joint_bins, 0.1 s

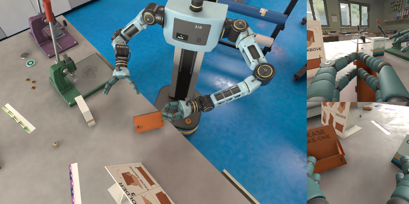R joints 5 45 1 130 -139 62 -70, 540 -251 151, 84 26 -48, 25 -96 -8, 112, tips 19 -82 121, 19 83 121, -19 83 121, -19 -83 121. L joints 78 42 -103 96 -100 -21 -94, 584 -14 146, 54 -84 3, -84 -54 -3, 0, tips 18 5 131, 19 -8 130, -19 -7 130, -19 5 130. Torso joints 711. Base. Camera 1109 90 1060, -52 -16 -84, -30 96 1

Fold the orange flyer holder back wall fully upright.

138 127 124 124 118 141 139 255 128 128 128 128 128 128 128 128 128 128 128 128 133 113 116 100 108 106 161 0 128 128 128 128 128 128 128 128 128 128 128 128 128 128 128 128
